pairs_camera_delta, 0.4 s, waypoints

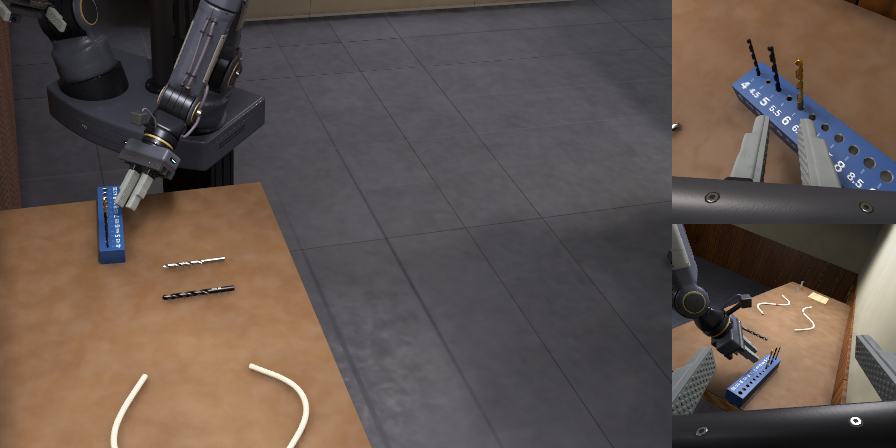R -609 -412 1928, 57 57 -59, -70 -3 -71, 110. L -406 -43 1854, -42 88 -22, -81 -25 52, 22. Camera 1158, 7 -80 -59

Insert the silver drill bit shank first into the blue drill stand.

R: position x=+0 y=+0 z=+0 rotation rx=+0.0 ry=+0.0 rz=+0.0 | L: position x=+46 y=+6 z=-11 rotation rx=+10.7 ry=+17.7 rz=-15.2
